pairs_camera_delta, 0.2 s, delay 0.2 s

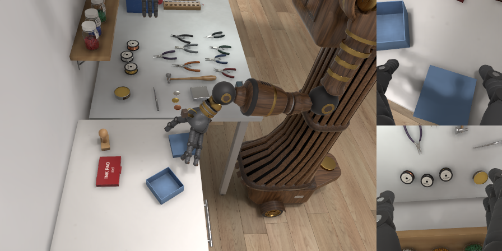R -157 -504 1310, -6 65 75, 7 76 -65, 126, tips 0 -75 145, 23 74 147, 0 74 147, -23 74 147. L -40 55 1083, -66 68 32, -44 -70 57, 115, tips 0 68 145, 23 -103 129, 0 -65 147, -23 -103 129. Camera 1782, 7 -65 -75

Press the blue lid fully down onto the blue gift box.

R: position x=+1 y=-2 z=+0 rotation rx=+0.0 ry=+0.1 rz=+0.2 | L: position x=+23 y=-7 z=+31 rotation rx=+0.3 ry=+9.8 rz=+7.6 grip=-7 thumb thumb_x=+0 thumb_y=-3 thumb_z=+1 index index_x=+0 index_y=+0 index_z=+0 middle middle_x=+0 middle_y=+3 middle_z=+0 ring ring_x=+0 ring_y=+0 ring_z=+0
